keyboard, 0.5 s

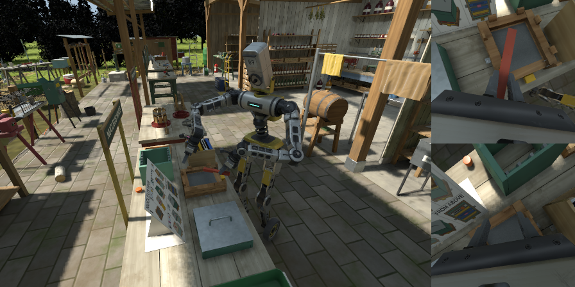R -207 712 1170, -44 90 4, 10 0 99, 58. L 25 732 1058, -54 82 19, 33 0 94, 19. Base. Camera 901, -1 46 89, 100 1 0

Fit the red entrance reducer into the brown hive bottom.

L> a3 r2 w50 e20 x19
